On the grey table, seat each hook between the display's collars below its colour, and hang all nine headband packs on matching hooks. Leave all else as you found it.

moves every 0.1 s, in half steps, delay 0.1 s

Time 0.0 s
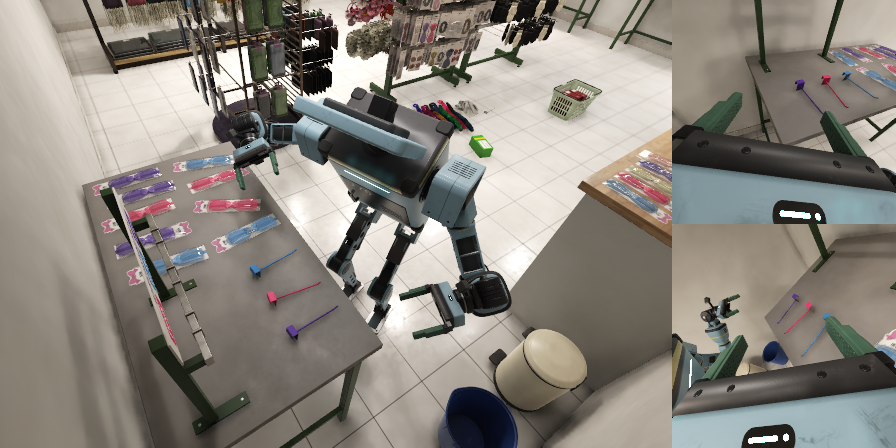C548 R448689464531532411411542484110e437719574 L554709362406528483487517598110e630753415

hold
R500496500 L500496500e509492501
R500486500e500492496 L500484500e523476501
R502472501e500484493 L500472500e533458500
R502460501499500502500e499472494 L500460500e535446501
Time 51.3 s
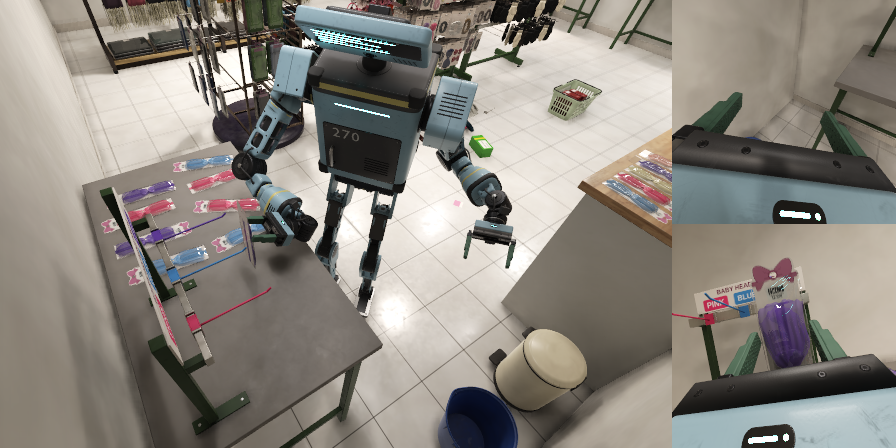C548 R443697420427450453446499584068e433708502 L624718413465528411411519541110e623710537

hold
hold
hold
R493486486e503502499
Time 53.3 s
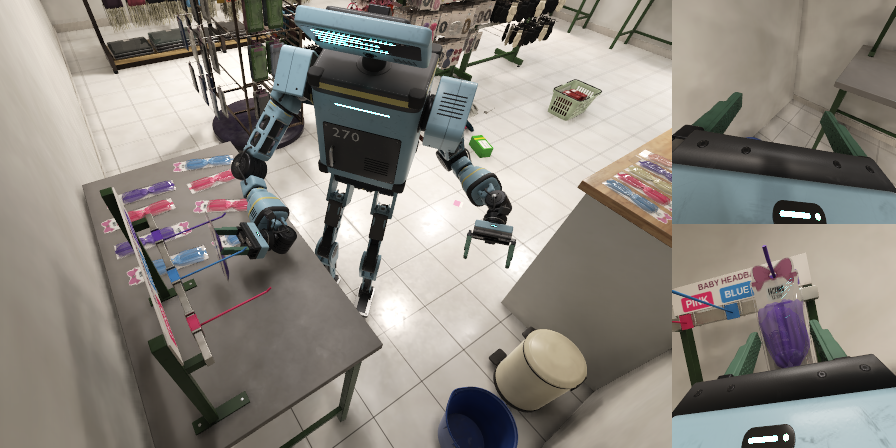C548 R425693405427450454447500585068e432705499 L624717413465528411411519541110e623710537

R476504485
R487502491
hold
R500500500
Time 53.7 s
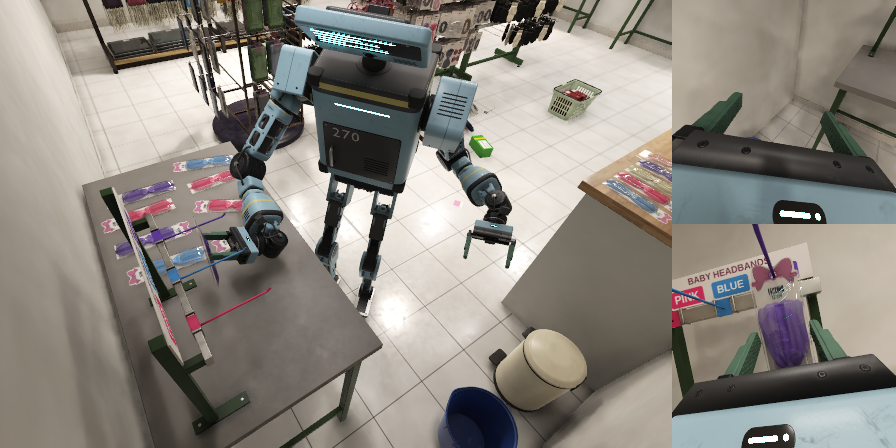C548 R420693402427450454446500584068e432704497 L624717413465528411411519541110e623710537

hold
R502500501500500500510
R500500500
hold
hold
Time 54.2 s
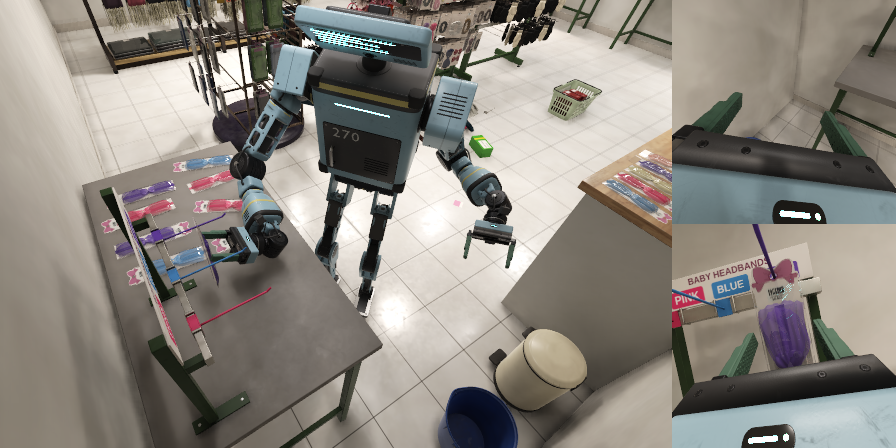C548 R420693402427450454446500584078e432704497 L624717413465528411411519541110e623710537

R503500502
R519500512
R534500524
R536504537497504493500
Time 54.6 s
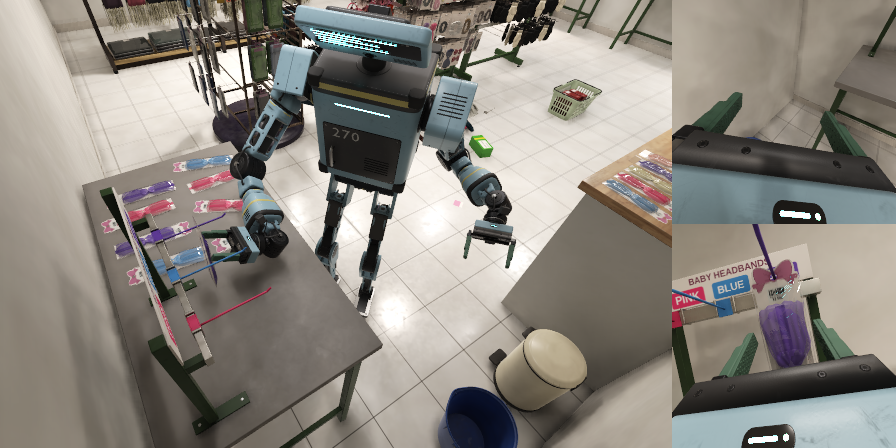C548 R421693403427450454447500584078e432704498 L624717413465528411411519541110e623710537

R525510547493510486500
R505514548487516480500
R485518542483520475500
R474518538480522473500e540524509
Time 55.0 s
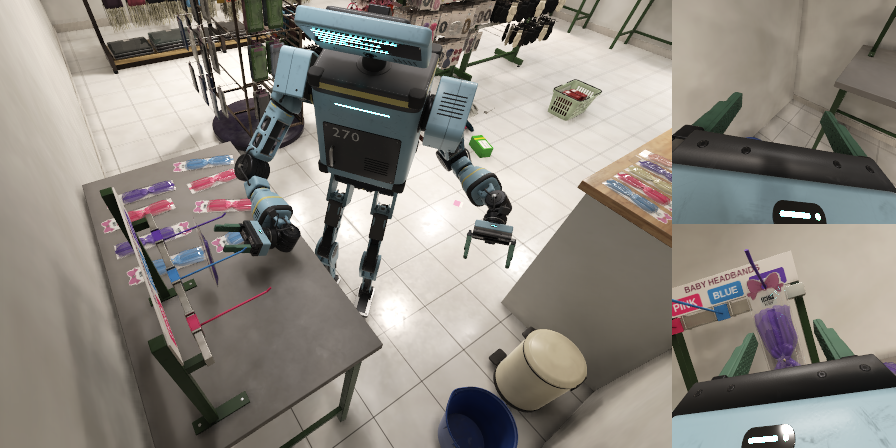C548 R426695412419455461452510587078e435708501 L624717413465528411411519541110e623710537

R467518536480522473500e551532513
R467520536480522475500e554532513
R468520534480522475500e554528508
R468518534477522476500e550520503
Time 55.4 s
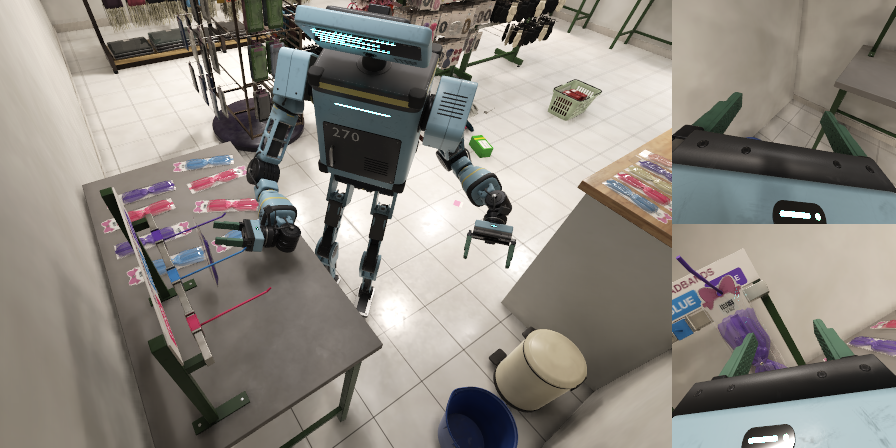C548 R420699420407468481471531591078e445714503 L624717413465528411411519541110e623710537

R468520534477522476500e545514500
R468522534479522477500e542510498
R470520536479522477500e543510496
R471520534477522476500e539506494
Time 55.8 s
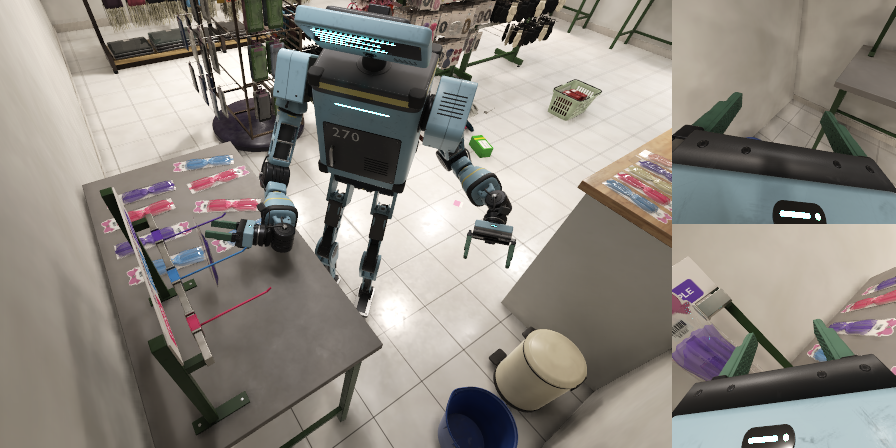C548 R413704428401484501493549587078e454718503 L624717413465528411411519541110e623709537

R472520532477522476500e540504490
R471520531477522476500e538500489
R472522532479522477500e529498488
R472520532479520477500e530496486
